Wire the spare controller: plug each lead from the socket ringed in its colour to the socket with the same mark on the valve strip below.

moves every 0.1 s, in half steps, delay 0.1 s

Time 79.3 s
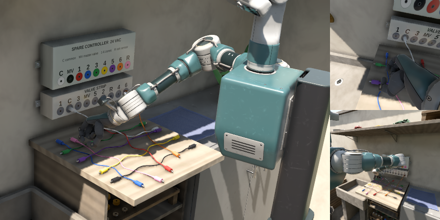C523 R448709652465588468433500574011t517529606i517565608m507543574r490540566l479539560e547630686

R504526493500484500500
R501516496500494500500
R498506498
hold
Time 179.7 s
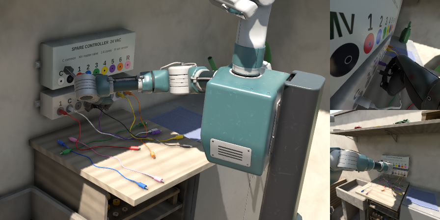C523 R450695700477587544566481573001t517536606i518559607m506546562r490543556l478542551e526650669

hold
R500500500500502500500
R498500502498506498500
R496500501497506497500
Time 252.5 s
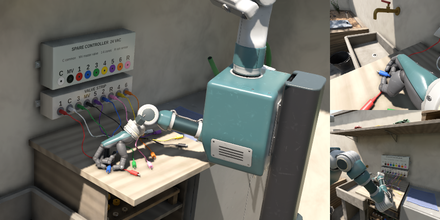C523 R471721635497588453400500506009t518530606i518564607m507543574r490540566l478539559e577692651

Rt500503499i501496499m500500498r500501498l501501498
Rt500501500i500500501m500500501r500501500l501500500
Rt499501501i500499501r500500501
Rt499504501i500496501l500500501
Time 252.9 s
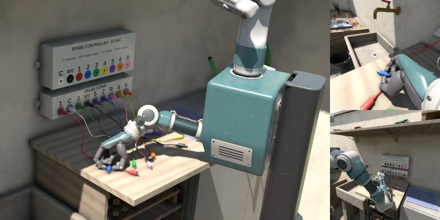C523 R471722635497588453400500506006t518532606i518562608m507543574r490541565l479539559e577692651

hold
Rt500504500i501495500
Rt500501499i501498499
Rt500504497i501495497m500500498r500500498l500500499
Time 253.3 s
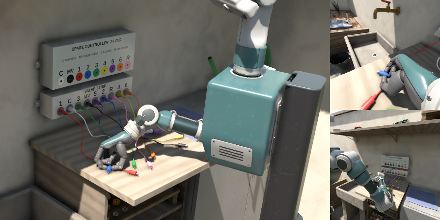C523 R471721635497588453400500506002t518534607i518559609m507543575r490540566l479539559e577692651

Rt500506496i501493496m500500497r500500497l501500497
Rt500505498i500495497m500500497r500500497
Rt500502499i500497498m500500497r500500497l501500497
Rm500500497r500500497
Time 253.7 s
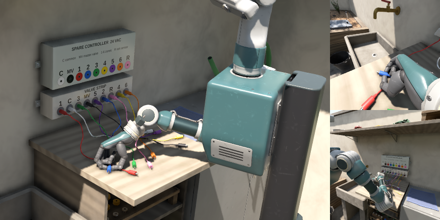C523 R471721635497588453400500506002t518534606i518558608m507543571r490540563l479539557e577692651

Rt500503499m500500497l500501498
Rm500500497r500501498
hold
hold
R502494498t500505498i501494498m500501500
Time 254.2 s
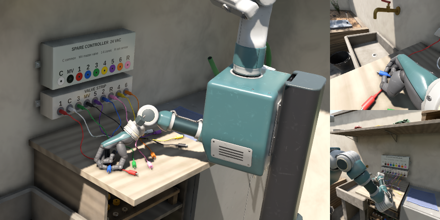C523 R471721635497588453400500506002t518534606i518558608m507543567r490541560l479540554e577692651

R501486504500504500500t501508496i502492496m500501499r500501498l500501499
R498466518500516500500t501509495i502491495m500501498l500501498
R493448533500530500500t501510496m500500497r500501498
R488434555500554500500i501491495m500500497r499501498l500501498
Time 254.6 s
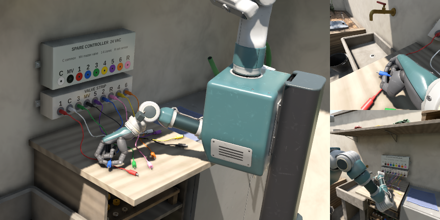C523 R470717638493588454401500514002t517534606i519557608m507544566r490542558l479541553e578692651

R482424572500574502500t501510496i501490495m500501498e493510486
R478420581500586502500t501510495r500501498e470518477
R475418585500592500500t502512494i503488494r500501499
R475418585502594500500t502514493i503487492
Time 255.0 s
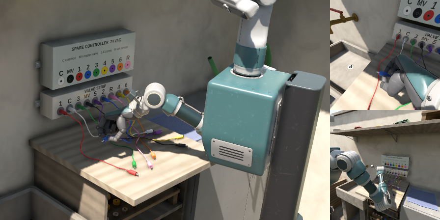C523 R465701654470588463423500564002t517535606i519557608m507545563r490543556l478542551e576693649

R475418585502594500500t502516491i501485490
R475418585500594500500t503518489i498485490
R475418585500594500500t504520487i503483488
R473418584502594500500t504520488
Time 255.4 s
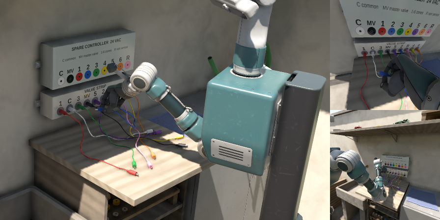C523 R459684674454588490481501598001t517535606i519556608m507545563r490543556l478542551e555694646

R473420584502594500500e371434510
R473428576502586500500e383422510
R473444566502576500500e398420506
R475470548500558500500
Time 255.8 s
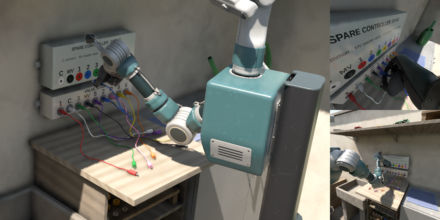C523 R453669692457588521544500590001t517535606i519556607m507545563r490543556l478542551e529681647

R479492530500540500500t503518490i503484490r500500499
R484502515502522498500t503516491i503486491m500500499l500500499
R490502506502512500500t502512494i502490494r500501499
Rt502509496i501492496
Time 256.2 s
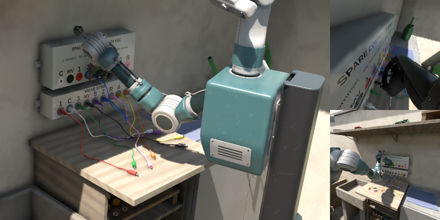C523 R449667699465588531566500575001t517535606i519556608m507545562r490543556l478542551e517672646

Rt502509495
hold
hold
R500500498
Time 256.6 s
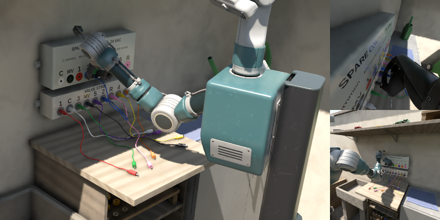C523 R449667699465588532567500574002t518534606i518557608m507545562r490544555l478542550e516671646

R500502500
R500504502
R500506502500498500500
R500506502
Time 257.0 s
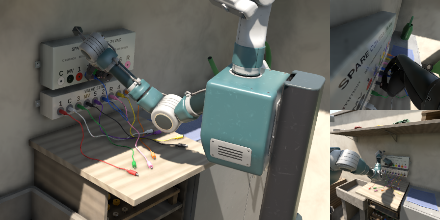C523 R449668700465588532567500574002t518534606i518557608m507545562r490544555l478542550e516671646

R500502502
R497500503
R496496501
R496496499
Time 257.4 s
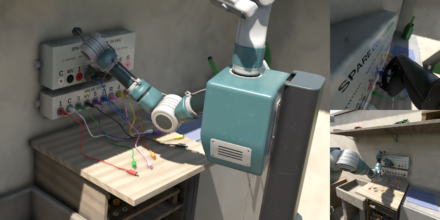C523 R448669701465588531566500575002t517534606i518557608m507545562r490544555l478542550e516671646

R496494499t501512494i502490494m500500501r500499500
R496496501t502514493i503488493
R494496501t502516491i503486491
R494496501t503517490i503484490
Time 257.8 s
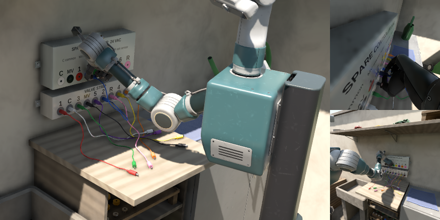C523 R448669702465588531566500575002t516535606i518557608m507545563r490543555l478542550e516670646

Rt504519489i504483489
Rt504521487i504481487
hold
hold
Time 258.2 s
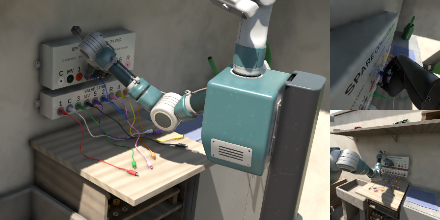C523 R447669702465588531567500575001t516535606i518557608m507545563r490543555l478542550e515670646

hold
R494498499t505522486i505480486
R492498500
R491498504
R489498504
R488498506
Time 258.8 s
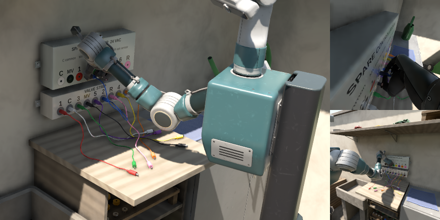C523 R447669702465588531567500575001t516535606i518557608m507545563r490543555l478542550e515669646

R486498507
R484498509
R484498509
hold
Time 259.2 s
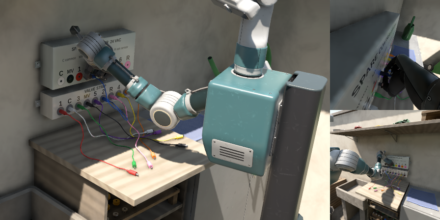C523 R446669703465588531567500574001t515536605i518557608m507545563r490543555l478542550e514668646

hold
R491498504t505519488i504481487
R493498503t503509495i502491495
Rt500499500i500499500
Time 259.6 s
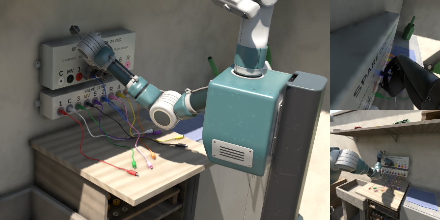C523 R446669703465588532567500574001t514536605i518557608m507545563r490543555l478542550e514668646

Rt500499500i500501500
R498500500t501498500i500501500
R506500493t501497500i500501499
R513494487t500495502i499503500
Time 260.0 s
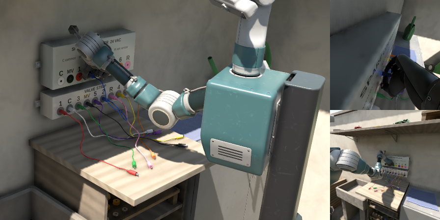C523 R445669703464588531566500575004t514534605i518559608m507545563r490543555l478542550e514668646

R517486481t501495501i499506500m500499505r500499504l501498503
R524478475500492498500t502498501m500499506l501497504
R529474470500480498500t503499500m500500506r500498507l500499504
R533472464500464498500m499500506r500499503l500499503
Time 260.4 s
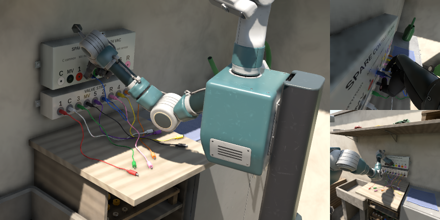C523 R449666700464588530563500578011t516529607i517565608m507544568r490542559l479540554e516670646

R531472462500450498500m499499505r500500502e548528523
R529476463500444500500r500500502l500500502
R524480468500446500500l501500502
R516486475500462498500r500500502
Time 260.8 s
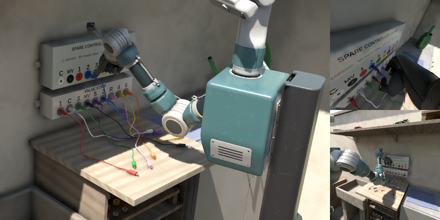C523 R455660692455588515532500595011t517529606i517566608m506543573r490541563l478539556e525676650

R510490484500478498500r500500502l500500502
R504494491500490500500l500500502
Rr500500502
hold
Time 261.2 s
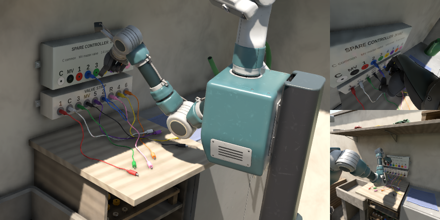C523 R457659689454588509517499599011t517528606i517566608m506543574r490541565l478539559e530678652

hold
R500500498e512490519
R501500496498500500500e529476543
Re540464560
Re541456563
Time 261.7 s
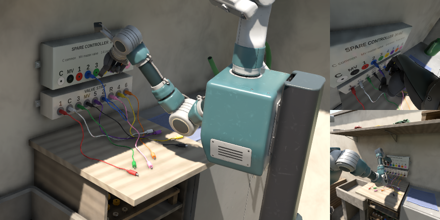C523 R456659689454588508517500599011t517528606i517566608m506543574r490541566l479539559e532676656

R501500496e540452558
Re539448554
R501500496500498500500e538444552
Re535440547
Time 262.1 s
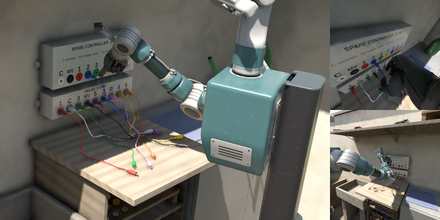C523 R456659689454588509518500598011t517528606i517566608m506543574r490541566l479539559e541666669

R502500498e532438542
R503500497498500500500e529436537
Re525434532
Re521438525
